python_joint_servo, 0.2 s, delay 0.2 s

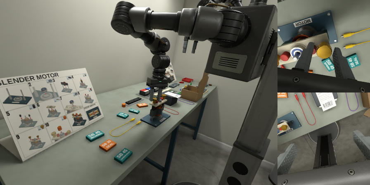R joints 142 12 -118 128 -46 31 -154, 376 -94 416, 0 0 -100, 0 -100 0, 110. L joints 93 33 -121 137 -67 -20 -10, 340 238 149, 0 -1 -100, 33 94 0, 38. Torso joints 900. Base. Camera -152 878 447, 66 -68 -32, -68 -72 11
right.servo_j([2.479, 0.203, -2.064, 2.232, -0.804, 0.543, -2.693])
right.gripper.move(0.110)
left.servo_j([1.620, 0.582, -2.114, 2.395, -1.168, -0.342, -0.176])
left.gripper.move(0.038)
torso.move(0.900)
base.move(0.000, 0.000, 0.000)

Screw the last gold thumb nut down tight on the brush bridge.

right.servo_j([2.475, 0.202, -2.066, 2.234, -0.803, 0.537, -2.692])
left.servo_j([1.634, 0.570, -2.148, 2.392, -1.140, -0.353, 0.783])
torso.move(0.901)
base.move(0.000, 0.000, -0.001)
